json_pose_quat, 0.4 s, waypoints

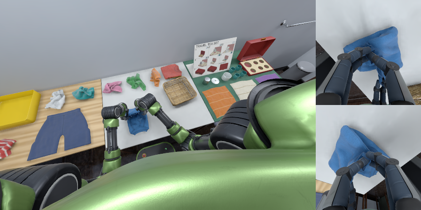R 426 12 887, -5 2 -100, -75 -67 2, 0, tips 0 -6 145, 12 3 146, -12 6 147. L 423 134 886, -5 -2 -100, 89 -45 -4, 0, tips 0 3 144, 12 -3 145, -12 -3 147. Base. Camera 92 -16 1658, 42 -12 -90, -27 -96 0
{"right": {"position": [0.426, 0.012, 0.887], "rotation": [0.001, 0.912, -0.408, -0.027], "gripper": 0.000, "thumb": [0.000, -0.006, 0.145], "index": [0.012, 0.003, 0.146], "middle": [-0.012, 0.006, 0.147]}, "left": {"position": [0.423, 0.134, 0.886], "rotation": [0.006, -0.852, -0.522, 0.024], "gripper": 0.000, "thumb": [0.000, 0.003, 0.144], "index": [0.012, -0.003, 0.145], "middle": [-0.012, -0.003, 0.147]}, "base": [0.000, 0.000, 0.000]}

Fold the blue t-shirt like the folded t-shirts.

{"right": {"position": [0.405, 0.012, 0.880], "rotation": [0.002, 0.919, -0.393, -0.028], "thumb": [0.000, 0.021, 0.128], "index": [0.012, -0.017, 0.134], "middle": [-0.012, -0.017, 0.134]}, "left": {"position": [0.403, 0.133, 0.880], "rotation": [0.006, -0.855, -0.519, 0.025], "thumb": [0.000, -0.021, 0.128], "index": [0.012, 0.015, 0.135], "middle": [-0.012, 0.020, 0.134]}}
